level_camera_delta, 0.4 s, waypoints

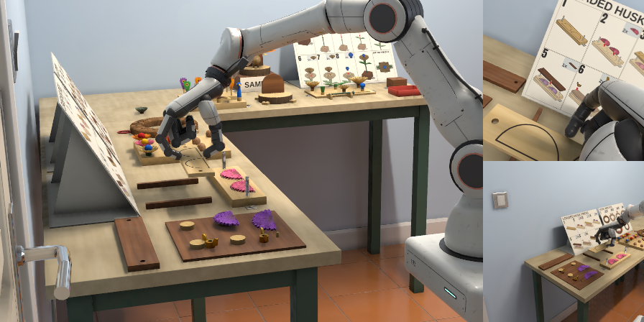R -127 481 1803, 6 96 -26, -98 0 -22, 30, tips 23 31 159, 23 101 158, 9 64 89, -15 61 80, -31 59 72. Base. Camera 562, -1 26 97, 100 3 0

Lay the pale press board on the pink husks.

R600502528500498498485t501517494i502485494m500500500r500501500l501500500
